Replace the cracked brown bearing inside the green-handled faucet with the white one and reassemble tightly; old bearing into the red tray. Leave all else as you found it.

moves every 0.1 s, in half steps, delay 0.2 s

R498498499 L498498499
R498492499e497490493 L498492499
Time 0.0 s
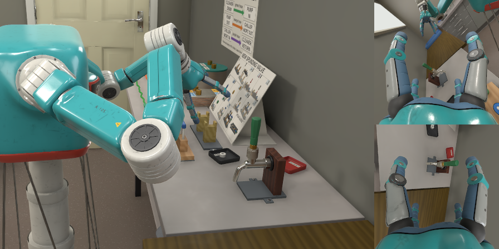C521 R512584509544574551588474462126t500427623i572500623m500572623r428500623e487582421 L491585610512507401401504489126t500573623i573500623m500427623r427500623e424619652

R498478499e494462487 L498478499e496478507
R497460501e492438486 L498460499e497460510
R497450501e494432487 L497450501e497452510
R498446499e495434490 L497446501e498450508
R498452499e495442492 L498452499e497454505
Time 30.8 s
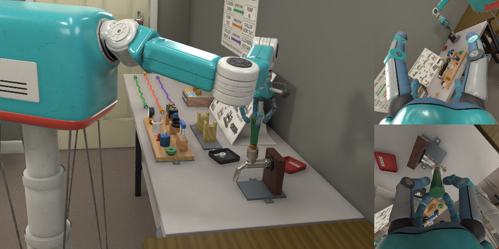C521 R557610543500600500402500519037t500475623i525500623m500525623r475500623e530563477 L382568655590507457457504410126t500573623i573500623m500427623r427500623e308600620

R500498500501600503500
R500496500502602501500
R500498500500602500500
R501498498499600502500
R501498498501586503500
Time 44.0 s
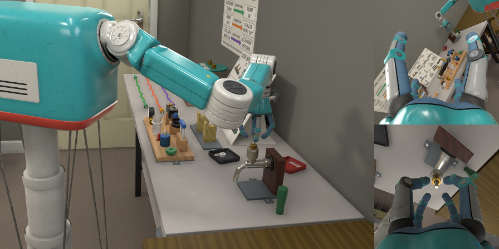C521 R557626543500600500487500401039t500474623i526500623m500526623r473500623e526578478 L382568655590507457457504410126t500573623i573500623m500427623r427500623e308600620

R501516498500504500500
R498508499
hold
hold
hold
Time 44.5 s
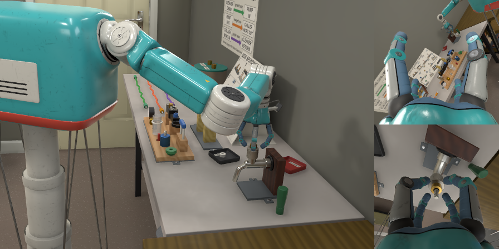C521 R557630543500600500481500402039t500474623i526500623m500526623r473500623e526580478 L382568655590507457457504410126t500573623i573500623m500427623r427500623e308600620

hold
Rt500504501i496500501m500494500r506500500
hold
R501498498t500504500i495500500m500494500r506500500
Rt500506500i494500500m500494500r506500500
Rt500506500i494500500m500494500r506500500
Rt500505500i494500500m500494500r506500500
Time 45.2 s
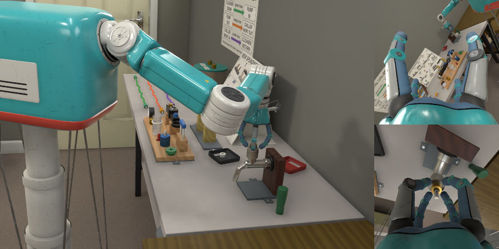C521 R557630543500600500481500402025t500480623i521500624m500519624r481500624e526580478 L382568655590507457457504410126t500573623i573500623m500427623r427500623e308600620

Rt500506500i494500500m500498500r506500500
Rt500506500i494500500m500499499r506500500
Rt500501500r501500499
Rt500505497i492500496m500490496r508500496
Rt500509494i486500492m500484493r515500492
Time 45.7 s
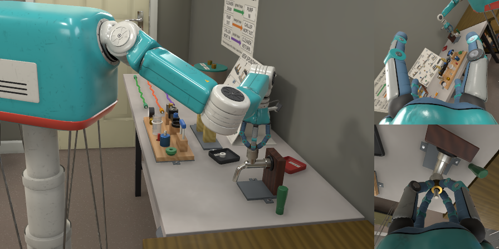C521 R557630543500600500481500402019t500485624i516500625m500517624r484500624e526580478 L382568655590507457457504410126t500573623i573500623m500427623r427500623e308600620

Rt500511494i485500491m500484492r517500491
Rt500508496i488500494m500488495r514500493
hold
hold
R498488499500504500500i488500494
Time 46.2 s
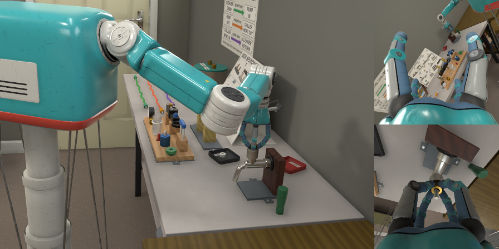C521 R557630543500600500481500402016t500486623i515500623m500515623r485500624e526580478 L382568655590507457457504410126t500573623i573500623m500427623r427500623e308600620

R498476499500510500500
R501464498500520500500
R501454498501530498500e507478497
R499454497501536498500e509466494
R497460493500536496500e503474490
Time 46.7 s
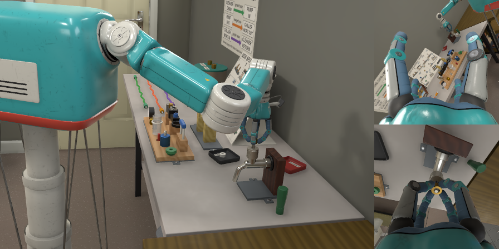C521 R557622543501600500464500407016t500486623i515500623m500515624r485500624e526577478 L382568655590507457457504410126t500573623i573500623m500427623r427500623e308600620

R497476486502532489500
R495494478503530483500
R493510473505528480500
R493522470505528477500
R492532467506528478500
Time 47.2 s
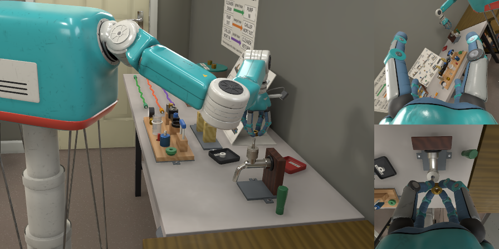C521 R556619539513599501441508420016t500486623i515500623m500515624r485500624e523576472 L382568655590507457457504410126t500573623i573500623m500427623r427500623e308600620

R490540466509528477500
R490546463510528480500
R490550463508528486500
R492554463509530494500
R493558465511532497500
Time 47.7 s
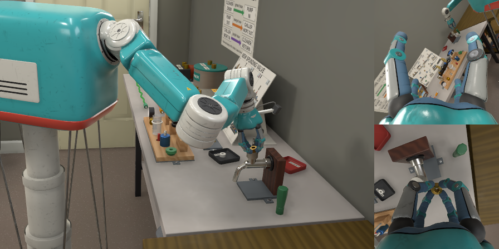C521 R554631529531595502425526440016t500486623i515500623m500515624r485500624e509584463 L382568655590507457457504410126t500573623i573500623m500427623r427500623e308600620

R495558466511532505500i488499494m499488494r514499493
R494558468510530511500i488499494m499488494r514499493
R496556472507528516500i488499493m499488494r514499493
R497552477505528522500i488499493m499488494r514499493
R498550480504528524500i488498494m499488495r514498493
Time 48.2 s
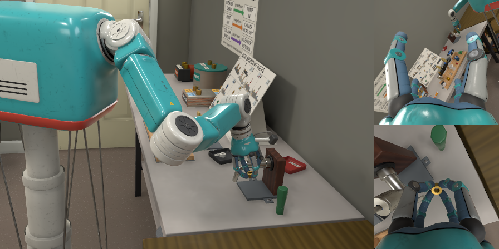C521 R552647520526596501409525466016t500486623i515500623m500515623r485500624e497593461 L382568655590507457457504410126t500573623i573500623m500427623r427500623e308600620

R499550483504526524500i488498494m499488495r514498493
R498548485502526524500i488498494m499488495r514498493
R498546487501528522500i488498494m499488494r514498493
R500540493500530516500i488498494m499488494r514498493
R499534497501532510500i488498494m499488494r514498493
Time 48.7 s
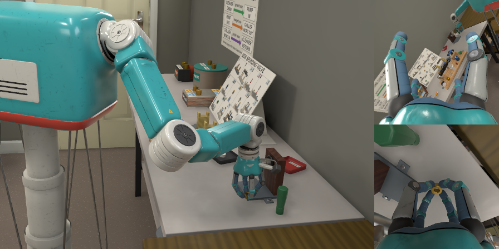C521 R551661516505600500400505492016t500486623i515500623m500515624r485500624e497600466 L382568655590507457457504410126t500573623i573500623m500427623r427500623e308600620

R501524498500530504500i488498494m499488494r514498493
R501516498500526500500i488498495m499488495r514498493
R500512500500516500500i488498495m499488495r514498493
R498512499i488498494m499488495r514498493
R500508500i488498494m499488494r514498493
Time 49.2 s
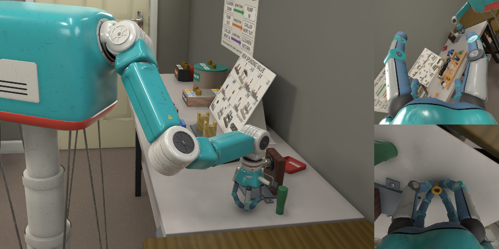C521 R551669515500600500402500517016t500486623i515500623m500515624r485500624e496605471 L382568655590507457457504410126t500573623i573500623m500427623r427500623e308600620

Rt500509495i487498493m498488494r515498492
R501504498t500510495i486498492m498486493r516498491
Rt500511494i484498491m498485492r518498490
Ri483498491m498484492r518498490
Ri484498491m498484492r518498490
Ri484498491m498484492r518498490
Ri484498491m498484492r518498490
Rt500509496i488498494m499488495r514498493
Rt500503498i496499498m500496498r505499498
R501502498500498500500t500499500i501500500m500501500r499500500
R501500498t500498500i502500500m500502500r498500500
Rt500497500i503500500m500503500r497500500
R498498499t500496500i504500500m500504500r496500500
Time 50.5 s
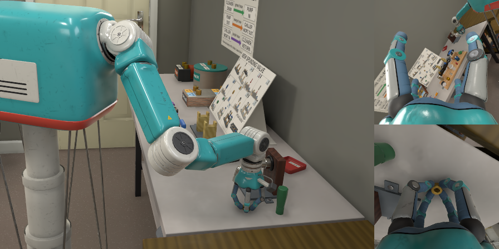C521 R551669515500600500401500517018t500484623i516500623m500516623r484500623e497605471 L382568655590507457457504410126t500573623i573500623m500427623r427500623e308600620

R498496499t500487500i513500500m500513500r486500500
R498484499500504500500i513500500
R501470498501512498500t500492500i509500500m500509500r491500500
R501456498500522496500t500498500i503500500m500504500
R498448499501528494500m500501500e487504494
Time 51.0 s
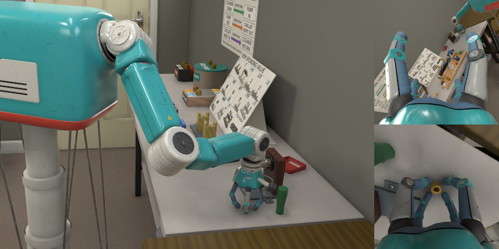C521 R551666515500600500402500521043t500471623i528500623m500528623r472500623e496604470 L382568655590507457457504410126t500573623i573500623m500427623r427500623e308600620

R499442502503530488500
R498440503504530481500
R498440503505528477500
R499442506506528475500
R501442510507528476500
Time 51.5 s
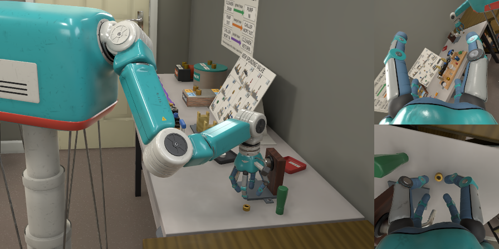C521 R551652516512599501411510544045t500471623i529500623m500529623r471500623e491605467 L382568655590507457457504410126t500573623i573500623m500427623r427500623e308600620

R502440513508528479500
R501438517509528485500e508494498
R502438520511528490500e530474490
R506436525509530496500e549464492
R506438532511532502500e563460501
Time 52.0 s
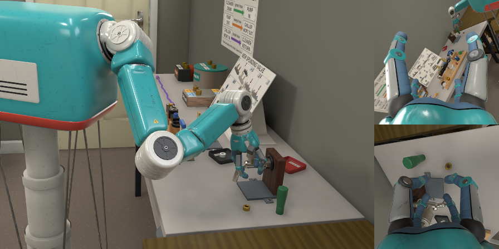C521 R552636520531595502429522567045t500471623i529500623m500529623r471500623e491604466 L382568655590507457457504410126t500573623i573500623m500427623r427500623e308600620

R507442539511532509500e574458510
R508450540509530517500e579458520
R511458544506528520500e579460532
R511466547504526524500e572464539
R510476546503526525500e564468541
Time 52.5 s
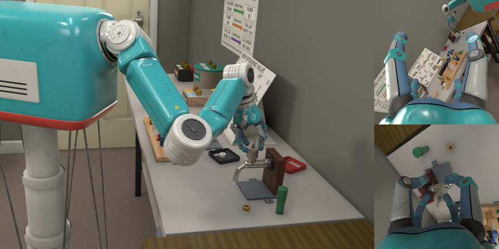C521 R554621530525597501450512586045t500471623i529500623m500529623r471500623e511592470 L382568655590507457457504410126t500573623i573500623m500427623r427500623e308600620

R511486544503526525500e554468538
R509498538503528523500e543472533
R507508530502530520500e531476526
R504520516502532513500e517482510
R501530505501534505500e505484496
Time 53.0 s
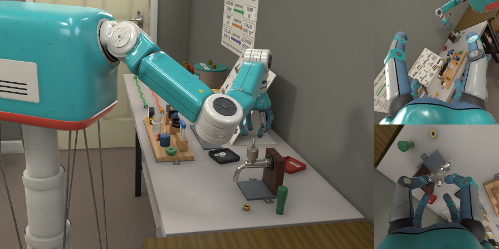C521 R557618541504600500473501596045t500471623i529500623m500529623r471500623e525584480 L382568655590507457457504410126t500573623i573500623m500427623r427500623e308600620

R500544500500536500500e498494492
R500552500500534500500e491512495
R499550497502530501500
R500540500500526500500
R500528500500516500500
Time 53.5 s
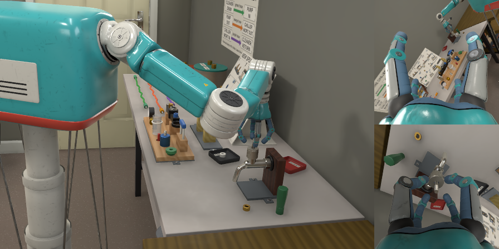C521 R557629543500600500505500600045t500471623i529500623m500529623r471500623e524585480 L382568655590507457457504410126t500573623i573500623m500427623r427500623e308600620

R500518500
R499508497
hold
hold
hold
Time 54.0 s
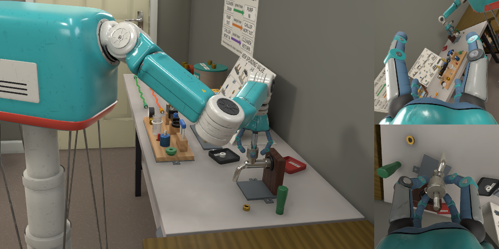C521 R557636543500600500515500599045t500471623i529500623m500529623r471500623e523587480 L382568655590507457457504410126t500573623i573500623m500427623r427500623e308600620

hold
Rt500505500i496500500m500495500r505500500
hold
Rt500505500i496500500m500495500r505500500
Rt500505500i496500500m500495500r506500500
Rt500505500i496500500m500495500r506500500
Rt500503500i496500500m500495500r506500500
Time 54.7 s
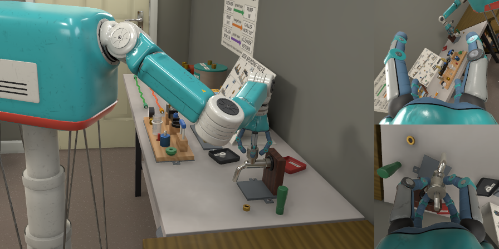C521 R557636543500600500515500599034t500476623i525500623m500524623r475500623e523587480 L382568655590507457457504410126t500573623i573500623m500427623r427500623e308600620

Rt500500499i495500501m500500499r501500500
Rt500508497i492500497m500490496r510500496
Rt500520490i476500486m500474486r526500485
R500498500501498498500t500528483i465500475m500464475r537500473
R500498500501486498500t500522488i471500482m500470482r531500480
R500496500500472500500t500525485i469500479m500467478r534500477
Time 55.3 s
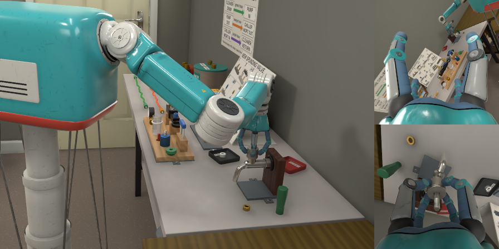C521 R557636543500600500514500599027t500480623i521500622m500521623r480500623e523587480 L382568655590507457457504410126t500573623i573500623m500427623r427500623e308600620

R500496500500454500500t500527483i466500475m500464474r537500473
R500496500501436498500t500529480i463500471m500461470r539500469
R500496500499416497500
R500496500498400499500t500529481
R500496500498392499500i463500472
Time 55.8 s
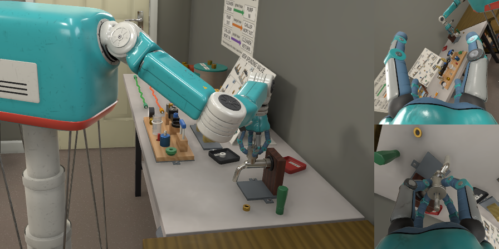C521 R557636543500600500474500597027t500480622i520500622m500521622r480500623e525582479 L382568655590507457457504410126t500573623i573500623m500427623r427500623e308600620

R500496500501394498500t500524486i469500479m500467478r534500477
R500496500501394498500t500521488i472500483m500471482r530500481
R500496500498394499500
R500496500498394499500
R500496500499394497500
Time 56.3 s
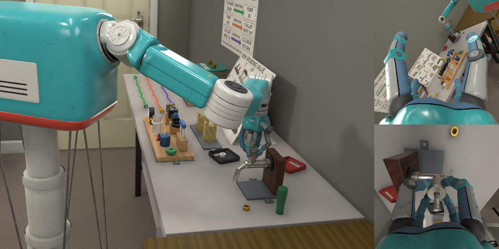C521 R557636543500600500402500521027t500480623i521500622m500521622r480500623e528573478 L382568654590507457457504410126t500573623i573500623m500427623r427500623e308600620

R501496498501392498500
R501496498501392498500
R501496498499396497500
R501496498499394497500t500524486i469500479m500467478r534500477
R501496498499394497500t500526483i466500475m500464474r537500473
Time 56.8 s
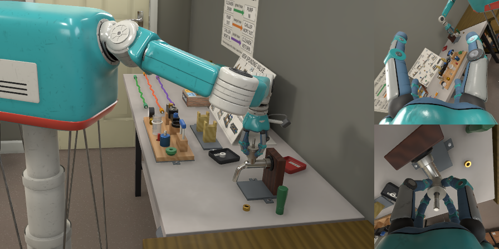C521 R557635543500600500429500430027t500480623i520500622m500521622r480500623e530566478 L382568655590507457457504410126t500573623i573500623m500427623r427500623e308600620

R501496498499394497500t500529481i463500471m500461470r539500469
R501496498498394499500
R501496498500394500500m500462471
R501496498501394498500
R501496498501394498500
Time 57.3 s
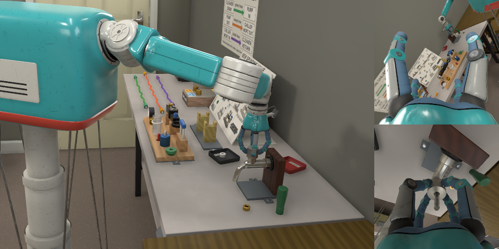C521 R557635543500600499511499401027t500480622i520500622m500520622r480500623e532560479 L382568655590507457457504410126t500573623i573500623m500427623r427500623e308600620

R501496498499394497500
R501496498499394497500
R501496498500394500500
R501496498500394500500
R501496498501394498500
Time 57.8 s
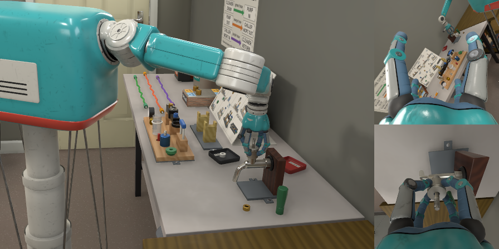C521 R557635543500600500593500464027t500480622i520500622m500520622r480500623e533556480 L382568655590507457457504410126t500573623i573500623m500427623r427500623e308600620

R500496500501394498500
R500496500499394497500
R500496500499398497500
R500496500500412500500
R500496500500432500500
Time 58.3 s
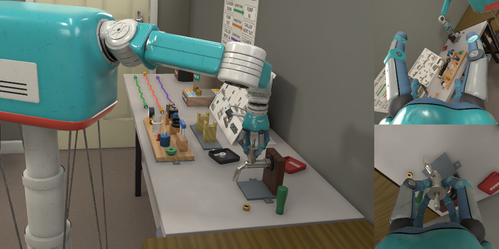C521 R557635543501600500586500551027t500480622i520500622m500520622r480500623e533553481 L382568655590507457457504410126t500573623i573500623m500427623r427500623e308600620

R500496500500460500500t500524486i468500479m499467479r533500478
Rt500521489i472500483m499471483r530500482
R500496500500498500500m499471482
Rm499471482
hold
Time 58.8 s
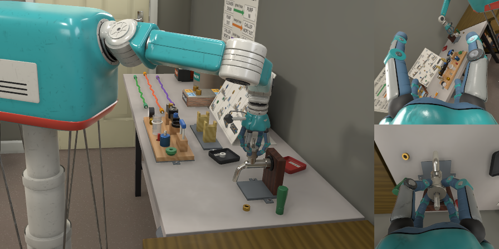C521 R557635543500600500558500581027t500480623i521500622m500521622r480500623e533552481 L382568655590507457457504410126t500573623i573500623m500427623r427500623e308600620

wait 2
R502496501
hold
Rt500523487i470500481m499469481r532500480
Rt500526485i467500477m499466477r535500476
Rt500528482i464500473m499463473r538500472
Rt500515492i479500489m499479489r522500488
Rt500499500i500500501m500500501r500500501
Rt500498500i501500500m500501500r499500500
Rt500498500i502500500m500503500r498500500
R500498500500514500500t500497499i503500499m500503499r497500499
R500498500500540500500t500495500i505500500m500506500r494500500
R499498497502568501500t500495500i505500500m500505500
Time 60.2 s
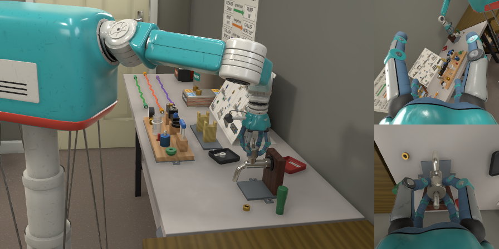C521 R557635543500600500561500579034t500476623i524500623m500523623r477500623e533552481 L382568655590507457457504410126t500573623i573500623m500427623r427500623e308600620

R499498497502590501500t500497500r496500500
R499498497500604500500t500499500
R498498499499606502500
R498498499501606503500
R500498500502608501500
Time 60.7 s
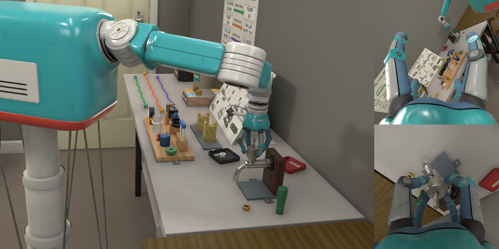C521 R557635543500600500600500498043t500471623i529500623m500528623r472500623e533555481 L382568655590507457457504410126t500573623i573500623m500427623r427500623e308600620

R501498498502608501500
R499498497502608501500
R498498499500608500500
R500498500499608502500
R500498500501608503500
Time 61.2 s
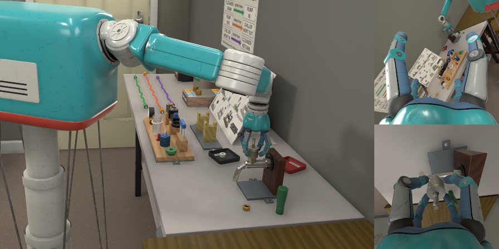C521 R557635543500600500560500420043t500471623i529500623m500528623r471500623e532558479 L382568655590507457457504410126t500573623i573500623m500427623r427500623e308600620

R499498497502608501500
R499496497500608500500
R498496499500608500500
R500498500502608501500
R500498500502608501500
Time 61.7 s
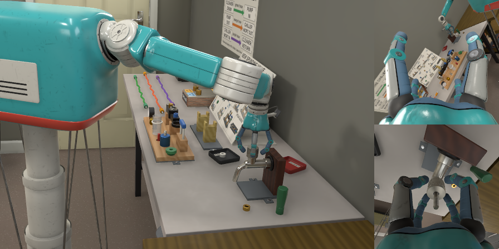C521 R557635543500600500464500407043t500471623i529500623m500528623r471500623e531563478 L382568655590507457457504410126t500573623i573500623m500427623r427500623e308600620

R500498500499608502500
R498498499499606502500
R498498499502606501500
R500498500502608501500
R501498498502606501500e490532501
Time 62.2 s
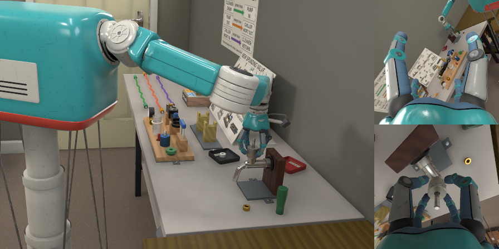C521 R557635543500600500402500481043t500471623i529500623m500528623r471500623e529569478 L382568655590507457457504410126t500573623i573500623m500427623r427500623e308600620

R501498498500606500500
R498498499499608502500
R498498499501608503500
R500498500502608501500
R500498500500608500500
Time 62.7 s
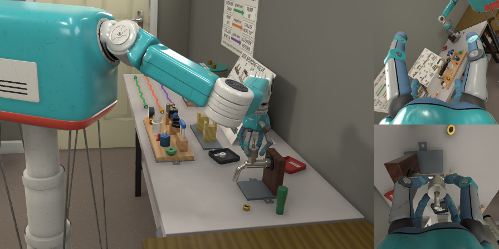C521 R557635543500600500432500573043t500471623i529500623m500528623r471500623e526577478 L382568655590507457457504410126t500573623i573500623m500427623r427500623e308600620

R501498498500596500500
R500498500502580501500
R498498499502554501500
R498496499500524500500
R501496498500506500500
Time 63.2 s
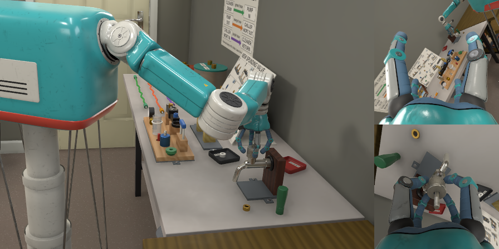C521 R557635543500600500505500600043t500471623i529500623m500528623r471500623e524584479 L382568655590507457457504410126t500573623i573500623m500427623r427500623e308600620

R501498498
hold
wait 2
R498500499
hold
R499498497
